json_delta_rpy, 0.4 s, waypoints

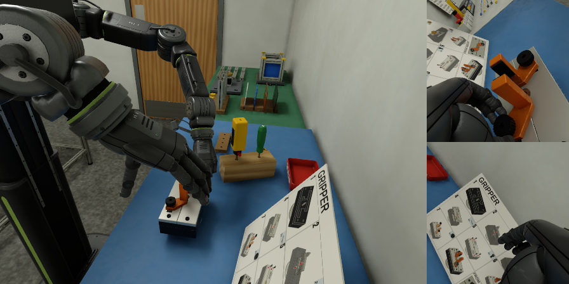R 554 -362 348, 0 0 -100, 97 26 0, 81, tips 13 -10 103, 18 89 104, 3 90 105, -11 90 102, -24 88 86. L 536 -55 113, 0 1 -100, -30 95 1, 22, tips 13 -24 104, 20 -60 105, 5 -58 105, -8 -34 54, -18 -33 49. Base. Camera 653 -596 570, -13 85 -51, 99 16 3

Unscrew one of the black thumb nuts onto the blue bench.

{"right": {"position": {"x": -0.1, "y": 0.1, "z": 0.2}, "rotation": {"roll": -0.3, "pitch": -0.3, "yaw": 0.0}, "thumb": {"thumb_x": -0.1, "thumb_y": 0.1, "thumb_z": 0.0}, "index": {"index_x": 0.1, "index_y": -0.1, "index_z": 0.0}, "middle": {"middle_x": 0.0, "middle_y": -0.1, "middle_z": 0.0}, "ring": {"ring_x": 0.0, "ring_y": -0.1, "ring_z": 0.0}, "little": {"little_x": 0.0, "little_y": -0.1, "little_z": 0.1}}, "left": {"position": {"x": -0.4, "y": 0.1, "z": 0.3}, "rotation": {"roll": -0.6, "pitch": 0.2, "yaw": 6.5}, "grip": 0.06, "thumb": {"thumb_x": 0.5, "thumb_y": -13.5, "thumb_z": -4.5}, "index": {"index_x": -1.0, "index_y": 8.3, "index_z": -2.0}, "middle": {"middle_x": 0.0, "middle_y": 7.4, "middle_z": -2.1}, "ring": {"ring_x": -0.9, "ring_y": 0.1, "ring_z": -4.2}, "little": {"little_x": 0.7, "little_y": -1.2, "little_z": -3.8}}, "base": {"forward": 0.2, "left": -0.2, "turn_left": 0.0}}
